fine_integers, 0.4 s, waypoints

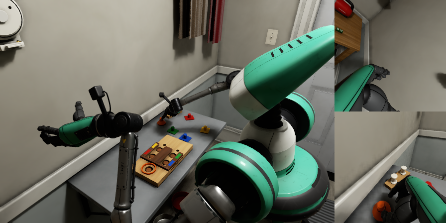R 709 -280 66, 54 16 -82, 28 -96 0, 20, tips 15 22 125, 15 71 126, 7 43 74, -10 40 66, -21 39 59. L 493 396 456, 99 -14 -4, -12 -93 35, 96, tips 15 12 123, 21 -106 124, 4 -106 125, -13 -107 122, -28 -104 102. Base. Camera -78 595 771, 57 -65 -50, -76 -65 -1
70866,-28034,6599,-28900,-4183,-8994,1987,1462,2230,12468,1491,7137,12605,651,4296,7381,-955,4042,6563,-2121,3893,5921,49281,39612,45589,20339,2171,19094,9600,1504,1196,12310,2112,-10563,12425,396,-10617,12530,-1257,-10691,12153,-2814,-10437,10222,0,0,0

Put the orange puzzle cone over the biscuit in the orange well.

72749,-27363,3861,-28907,-4168,-9019,2000,1480,2289,12472,1483,7107,12600,646,4309,7404,-958,4046,6579,-2160,3892,5860,49267,39632,45590,20331,2169,19103,9600,1503,1195,12310,2112,-10562,12425,396,-10616,12531,-1257,-10692,12153,-2815,-10436,10223,-1,10,0
